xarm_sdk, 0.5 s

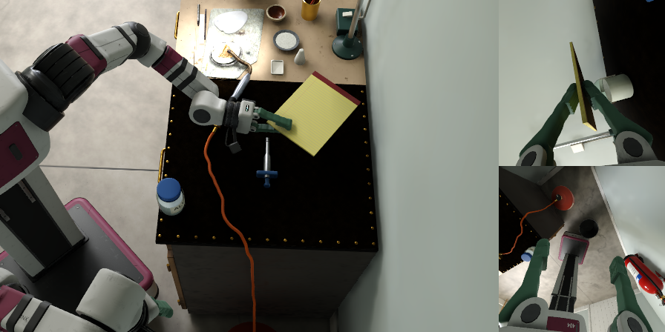R 535 11 1177, 0 0 -100, 0 -100 0, 100. L 313 606 869, 79 60 -10, -8 -6 -100, 4. Camera 768 -8 2116, -31 34 -89, 69 73 3
right.set_servo_cartesian([535.3, 11.3, 1176.5, -180.0, 0.0, 0.0])
right.set_gripper_position(850)
left.set_servo_cartesian([313.0, 606.1, 869.0, -95.6, 0.0, -52.7])
left.set_gripper_position(36)

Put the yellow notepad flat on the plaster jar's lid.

right.set_servo_cartesian([535.6, 11.5, 1176.4, -180.0, 0.0, 0.0])
left.set_servo_cartesian([313.1, 605.9, 866.8, -96.2, -0.2, -52.7])
left.set_gripper_position(274)
